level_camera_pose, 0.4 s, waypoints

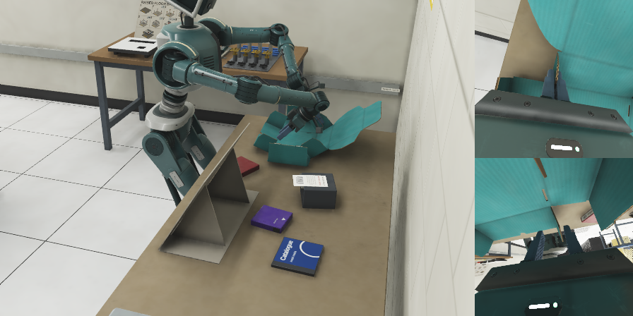R 185 863 1867, -64 75 18, -26 0 -97, 38. L 375 892 2073, 58 80 -16, -26 0 -97, 2. Base. Camera 1757, 1 46 89, 100 -1 0
R546716717436575518474500403038 L594723768558580484474500403002 B500500500

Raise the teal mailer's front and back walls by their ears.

R561715711461592511474500403038 L592723769566573482474500403000
